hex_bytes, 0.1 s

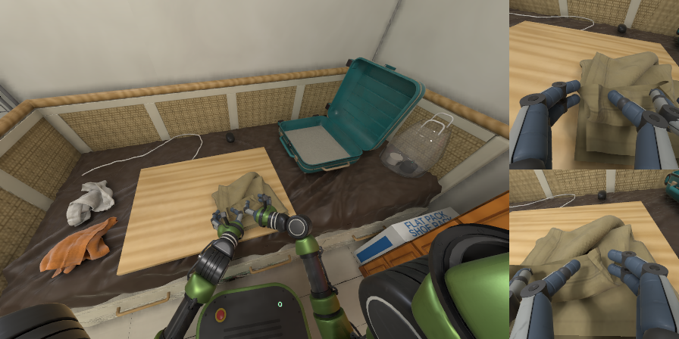R -1 634 388, -37 44 82, 92 3 40, 40, tips 0 -29 146, 12 28 147, -12 27 147. L -118 632 330, -30 45 84, 94 -2 35, 40, tips 0 29 145, 12 -28 146, -12 -28 147. Base. Head -8 48. Camera 720, 0 74 67, 100 0 0

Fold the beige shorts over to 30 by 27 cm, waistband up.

8177FB7C18017AB807AFD8008008008008008008008008008187EC7CF82078D7FDB03800800800800800800800800800800800800800800
